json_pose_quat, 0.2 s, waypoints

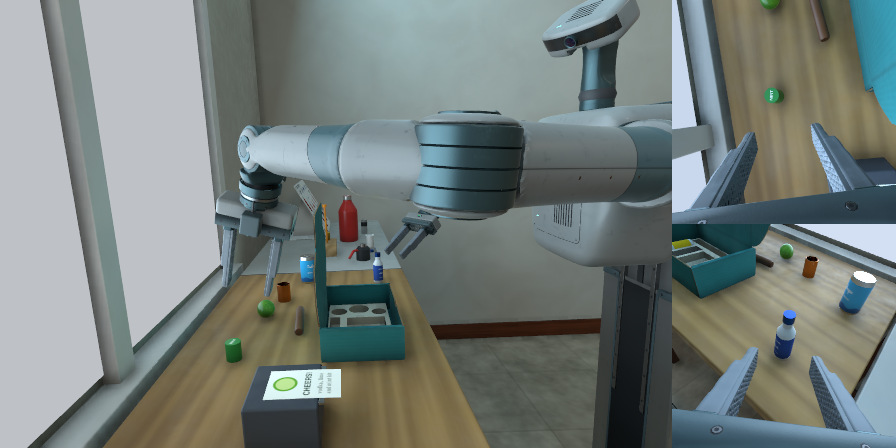R 413 -438 905, 68 46 -57, 56 -83 0, 64. L 758 143 1013, 25 -25 -93, -96 3 -27, 67. Base. Camera 571 852 1248, 3 -98 -18, -100 -2 -5
{"right": {"position": [0.413, -0.438, 0.905], "rotation": [0.135, -0.846, -0.262, -0.444], "gripper": 0.064}, "left": {"position": [0.758, 0.143, 1.013], "rotation": [0.007, -0.673, 0.717, -0.181], "gripper": 0.067}, "base": [0.000, 0.000, 0.000]}

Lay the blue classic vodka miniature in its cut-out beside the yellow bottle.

{"right": {"rotation": [0.135, -0.850, -0.257, -0.441]}, "left": {"position": [0.805, 0.098, 0.942], "rotation": [-0.090, -0.796, 0.576, -0.164]}, "base": [0.000, -0.001, 0.001]}
